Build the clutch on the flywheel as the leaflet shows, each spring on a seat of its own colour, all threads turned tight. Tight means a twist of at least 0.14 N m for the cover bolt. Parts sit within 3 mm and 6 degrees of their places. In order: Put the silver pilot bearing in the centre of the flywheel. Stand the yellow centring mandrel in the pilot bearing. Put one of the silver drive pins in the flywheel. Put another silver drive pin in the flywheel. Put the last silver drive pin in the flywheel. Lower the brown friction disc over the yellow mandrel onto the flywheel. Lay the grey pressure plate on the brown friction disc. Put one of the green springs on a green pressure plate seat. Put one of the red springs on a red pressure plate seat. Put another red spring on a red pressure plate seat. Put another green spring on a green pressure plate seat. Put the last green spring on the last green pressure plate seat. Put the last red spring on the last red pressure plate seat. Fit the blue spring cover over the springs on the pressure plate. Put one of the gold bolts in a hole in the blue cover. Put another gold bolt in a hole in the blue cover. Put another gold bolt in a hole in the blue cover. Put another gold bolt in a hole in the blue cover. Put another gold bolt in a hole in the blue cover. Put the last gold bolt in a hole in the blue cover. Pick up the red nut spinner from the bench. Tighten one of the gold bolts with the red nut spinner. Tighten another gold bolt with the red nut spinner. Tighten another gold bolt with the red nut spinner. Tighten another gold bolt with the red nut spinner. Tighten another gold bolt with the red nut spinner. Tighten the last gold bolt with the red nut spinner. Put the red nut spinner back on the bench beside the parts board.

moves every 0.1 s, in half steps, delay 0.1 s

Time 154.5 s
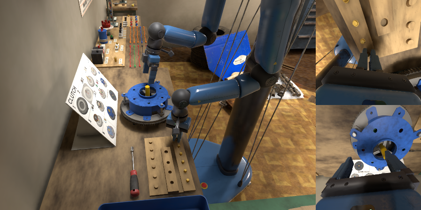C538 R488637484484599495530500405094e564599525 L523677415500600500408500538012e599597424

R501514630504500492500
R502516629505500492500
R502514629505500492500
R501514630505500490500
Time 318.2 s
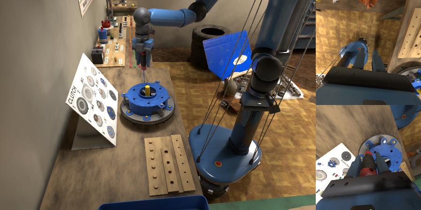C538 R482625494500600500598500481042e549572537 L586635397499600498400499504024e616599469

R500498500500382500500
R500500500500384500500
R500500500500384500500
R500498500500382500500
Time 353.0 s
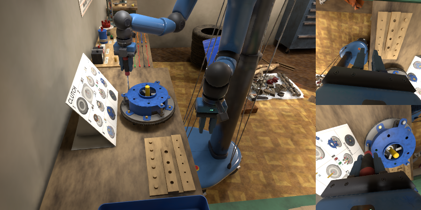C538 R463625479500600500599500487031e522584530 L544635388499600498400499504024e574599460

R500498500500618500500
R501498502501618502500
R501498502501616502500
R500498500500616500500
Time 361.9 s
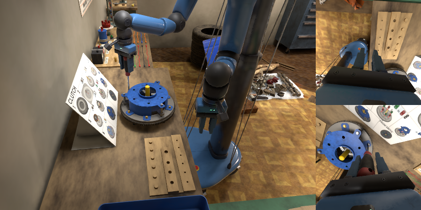C538 R463625480500600499420500559041e523584531 L544635388499600498400499504024e574599460

R500502500500490500500
R500502500500450500500
R500502500502406499500
R500502500502386499500
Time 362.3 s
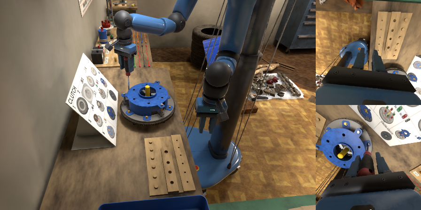C538 R463625480500600500411500545043e523584530 L544635388499600498400499504024e574599460

R499500498500384500500
R500500500500384500500
R500498500500382500500
R500498500500382500500
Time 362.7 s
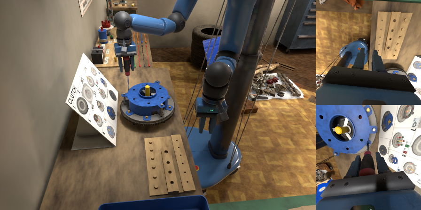C538 R463626480500600500408500461043e523584530 L544635388499600498400499504024e574599460

R500500500500384500500
R500500500500384500500
R500500500500382500500
R500500500502382499500
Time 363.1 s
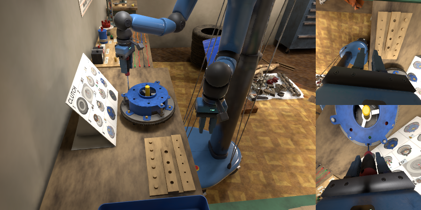C538 R463626480499600500462500407043e523584530 L544635388499600498400499504024e574599460

R501498502502384499500
R500498500500384500500
R500500500500382500500
R500500500500382500500
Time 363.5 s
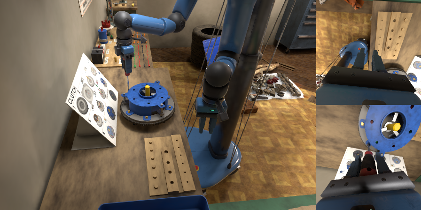C538 R463626480500600500558500418043e523584530 L544635388499600498400499504024e574599460

R500500500500384500500
R500500500500384500500
R501500502502382499500
R501498502502382499500
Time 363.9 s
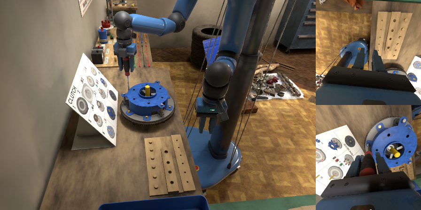C538 R463626480500600500600500494043e523584530 L544635388499600498400499504024e574599460

R502498499500384500500
R502500499500384500500
R500500500500384500500
R500498500500384500500
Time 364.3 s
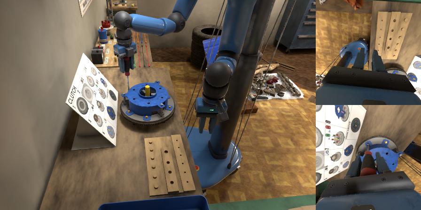C538 R463626480500600500567500574043e523584530 L544635388499600498400499504024e574599460

R500498500500382500500
R500500500500382500500
R500500500500392500460
R500500500500434500460
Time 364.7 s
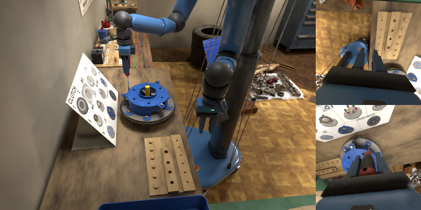C538 R463626480500600500496500600043e522584530 L544635388499600498400499504024e574599460

R500500500500476500460
hold
hold
R500498500500500500466
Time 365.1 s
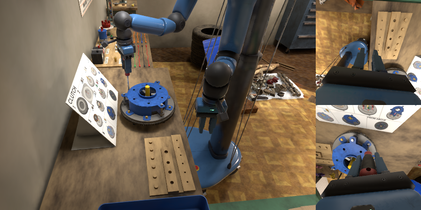C538 R463626480500600500456500590034e522584530 L544635388499600498400499504024e574599460

hold
hold
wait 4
R500498500500550500500
R500498500500600500500
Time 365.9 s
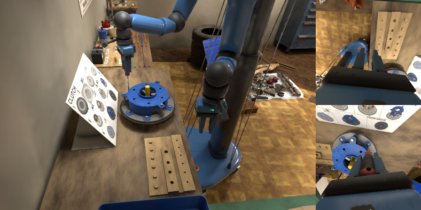C538 R463626480500600500460500592033e522584530 L544635388499600498400499504024e574599460

R500498500498616501500
R500498500498616501500
R500498500501616502500
R500498500501616502500
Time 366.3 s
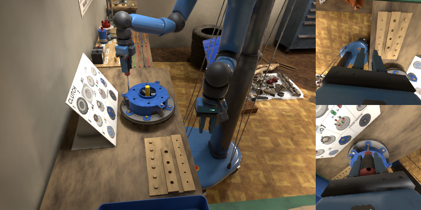C538 R463626480500600500535500594033e522584530 L544635388499600498400499504024e574599460

R500498500501618502500
R500500500501618502500
R498500501501616502500
R498500501499616503500
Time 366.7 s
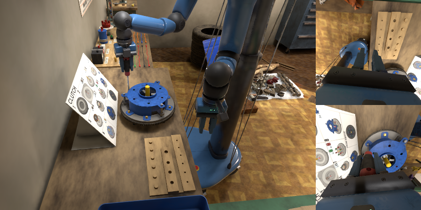C538 R463626480500600500595500532033e522584530 L544635388499600498400499504024e574599460

R498500501501618502500
R498500501501618502500
R498500501501618502500
R501500502501616502500
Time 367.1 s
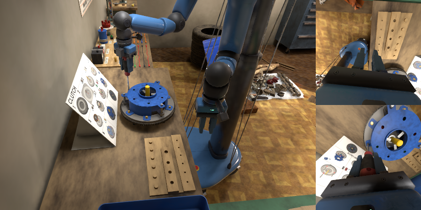C538 R463626480500600500578499437033e522584530 L544635388499600498400499504024e574599460

R501500502501616502500
R501500502501618502500
R499500503500618500500
R498500501502616499500
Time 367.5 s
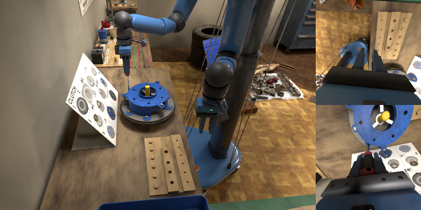C538 R463626480500600499499499400033e523584530 L544635388499600498400499504024e574599460

R500500500502616499500
R501500502503616501500
R501500502500616500500
R501500502500618500500
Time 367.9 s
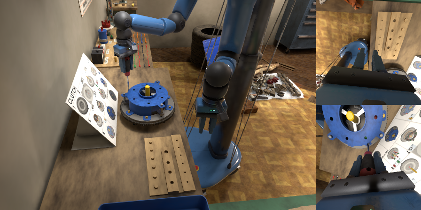C538 R463626480500600500430500429033e522584530 L544635388499600498400499504024e574599460

R501500502500618500500
R500500500500616500500
R500500500502616499500
R502498499502610499510
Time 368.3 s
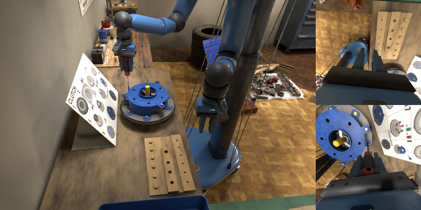C538 R463626480500600500402500521033e523584531 L544635388499600498400499504024e574599460

R502498499500568500500
R500498500500524500500
hold
R501500502500490500500
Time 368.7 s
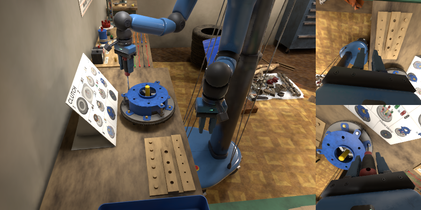C538 R462626480500600500419500559043e523584530 L544635388499600498400499504024e574599460

R501500502500450500500
R500498500500406500500
R500498500500386500500
R500498500500384500500
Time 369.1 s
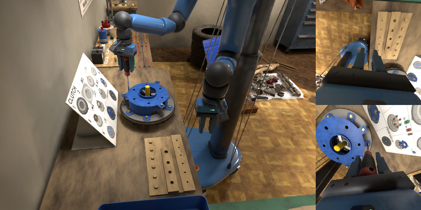C538 R463626480500600500403500526043e523584530 L544635388499600498400499504024e574599460

R502500499500384500500
R502500499500382500500
R500500500500382500500
R500500500502384499500
